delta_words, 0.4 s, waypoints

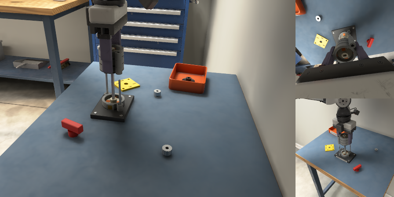R -72 199 513, 1 100 0, -16 0 -99, 58. Camera 322, 2 49 87, 100 -3 0

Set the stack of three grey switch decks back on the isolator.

R right 1 down 7 away 1 close 10
